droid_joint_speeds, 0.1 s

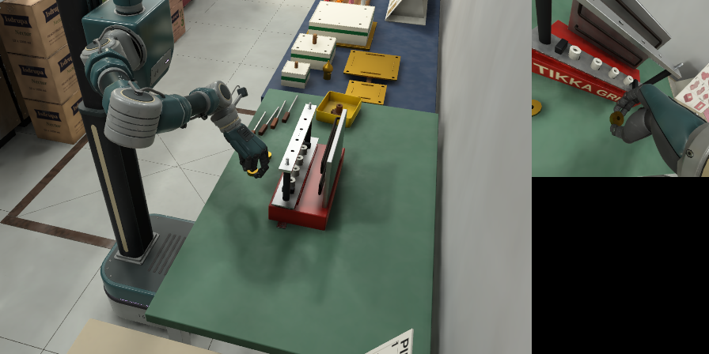R joints 105 53 -124 138 -137 80 -69, 430 -152 75, 0 -1 -100, 96 -28 0, 22, tips 15 26 125, 24 63 125, 6 63 126, -10 40 61, -21 40 55. Torso joints 643. Base. Camera 733 -1131 918, -20 74 -65, 96 27 1

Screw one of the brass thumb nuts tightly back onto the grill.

[0.78, 0.64, 0.06, -0.16, 0.80, -0.61, -1.62, 0.93, 0.005, 0.015, -0.005, 0.000, 0.000, 0.000, 0.000, 0.000, 0.000, 0.000, 0.000, 0.000, -0.002, 0.002, -0.015, 0.002, 0.000, 0.000, 0.00]
